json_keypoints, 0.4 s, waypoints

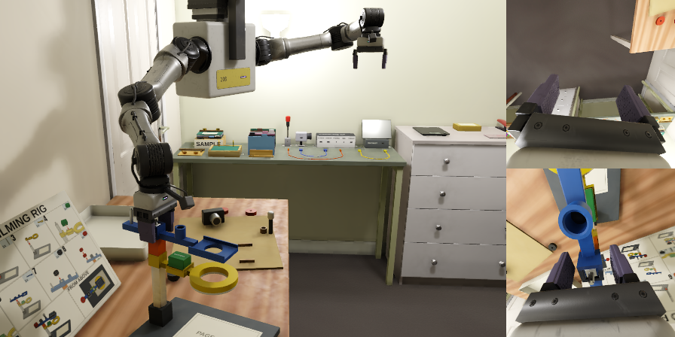R 447 -742 261, -2 -1 -100, 19 -98 1, 59. L 522 280 592, 4 -7 -100, -97 -25 -2, 94. Base. Camera 1199 -1383 691, -57 77 -28, 81 59 0
{"right": {"points": [449.4, -740.7, 380.7, 439.6, -703.1, 260.5, 454.4, -780.5, 260.9]}, "left": {"points": [517.3, 287.9, 711.3, 467.2, 265.6, 590.3, 577.5, 294.3, 593.1]}, "base": [0.0, 0.0, 0.000]}

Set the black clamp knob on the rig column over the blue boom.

{"right": {"points": [444.3, -733.9, 439.4, 436.2, -696.1, 319.2, 447.3, -774.1, 319.7]}, "base": [0.0, -0.1, 0.000]}
